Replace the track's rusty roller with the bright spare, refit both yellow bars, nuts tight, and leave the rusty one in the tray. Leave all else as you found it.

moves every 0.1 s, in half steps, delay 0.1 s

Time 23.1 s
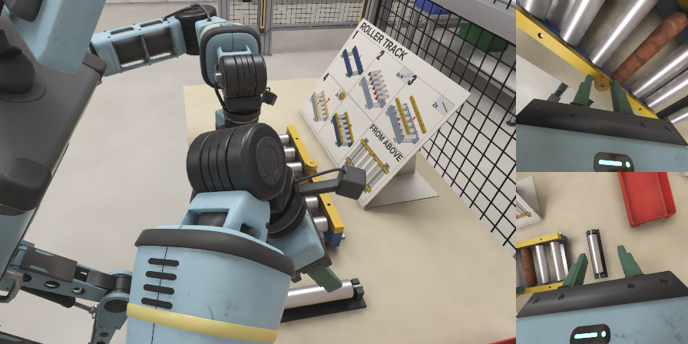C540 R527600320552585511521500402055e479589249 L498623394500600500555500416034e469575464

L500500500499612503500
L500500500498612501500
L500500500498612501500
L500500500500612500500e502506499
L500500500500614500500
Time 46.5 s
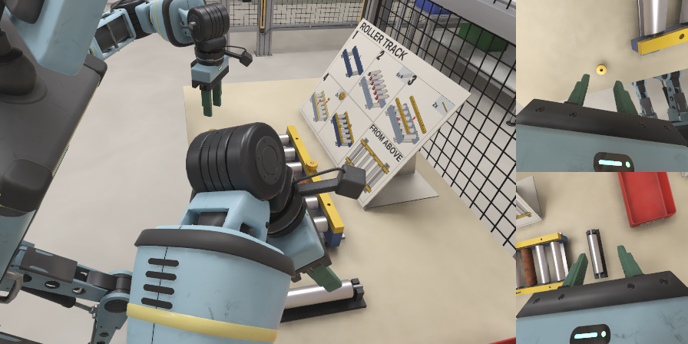C540 R527600320552585511521500402055e479590249 L477619452500600500467500406045e422581501

L563482446500532500500e579486466
L574494436498532501500
L579500431500532500500
L577502431500532500500
L577502431500532500500
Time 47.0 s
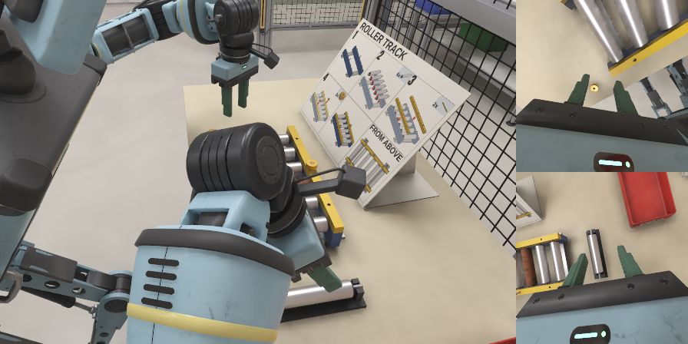C540 R527600320552585511521500402055e479589249 L494613438500600500440500420045e444578491

L577502431499532498500e572490435
L577502431499532498500e564472431
L579500433499532498500e560472426
L579500433499532498500
L577502433499532498500
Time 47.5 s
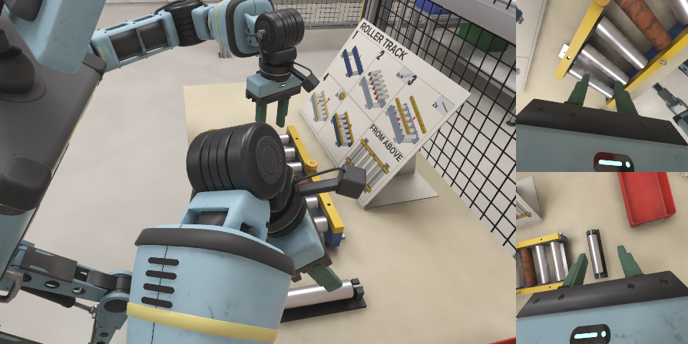C540 R527600320552585511521500402055e479589249 L515613420499600500419500441045e463574473

L574504436499532498500
L567510441499530498500
L551516456499524498500
L535516472499518498500
L517512488499510498500
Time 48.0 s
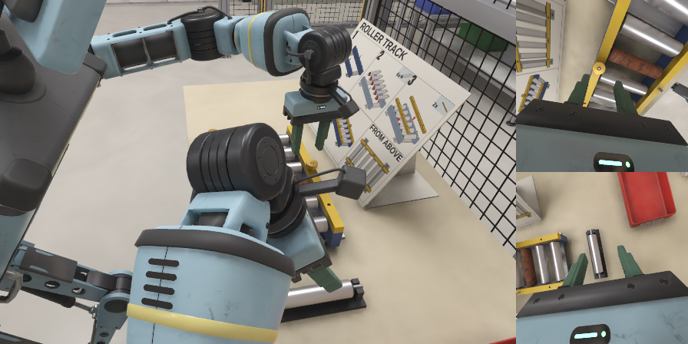C540 R527600320552585511521500402055e479589249 L533615404500600500406500465045e475574451

hold
hold
L500500500500500500500
hold
hold
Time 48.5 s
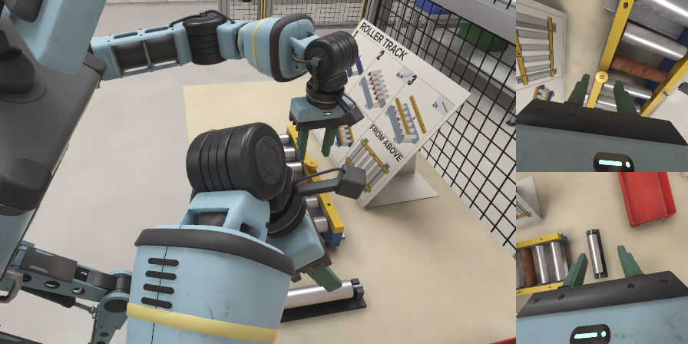C540 R527600320552585511521500402055e479589249 L535616403500600500405500470045e476574449

L500512500
L500522500
L501530502
L501530502
L500524500
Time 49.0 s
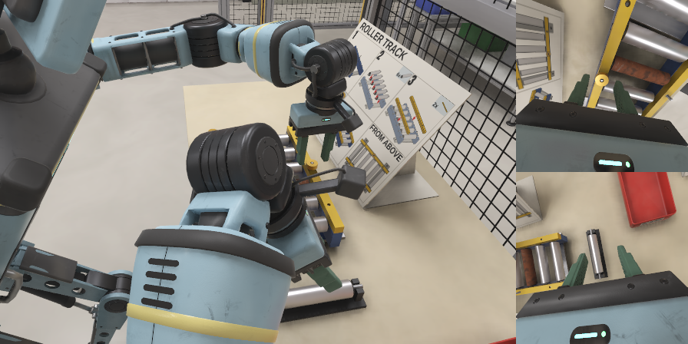C540 R527600320552585511521500402055e479589249 L536620403500600500405500470045e476576449

L500516500
L500508500
hold
hold
L500500500500500500470
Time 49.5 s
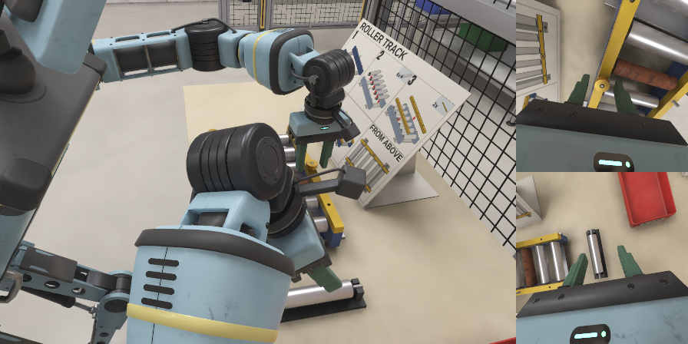C540 R527600320552585511521500402055e479589249 L536624403500600500405500470045e476578449

hold
hold
hold
hold
hold
L500500500500458500500
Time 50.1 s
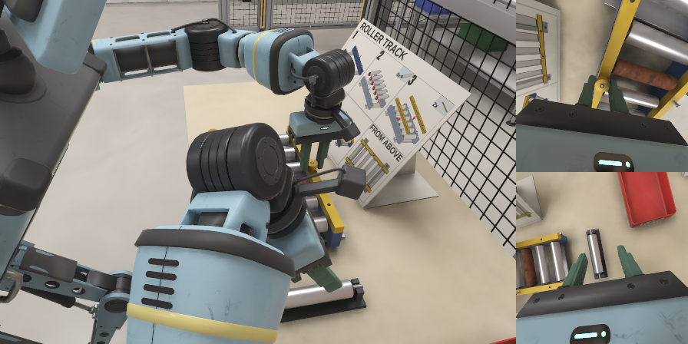C540 R527600320552585511521500402055e479589249 L536624403500600500405500470025e476578449

L500500500500416500500
L500500500500400500500
L500500500500398500500
L500498500502398499500
L501498502502398499500
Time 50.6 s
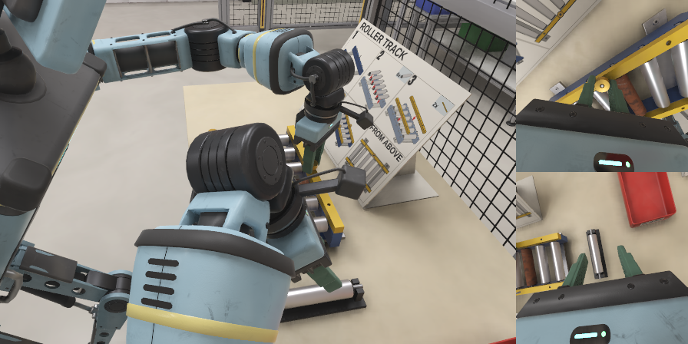C540 R527600320552585511521500402055e479589249 L535624403500600500453500412025e476579450

L501498502502398499500e500490500
L501498502503398501500
L501498502503398501500
L501498502503398501500
L501500502504398499500
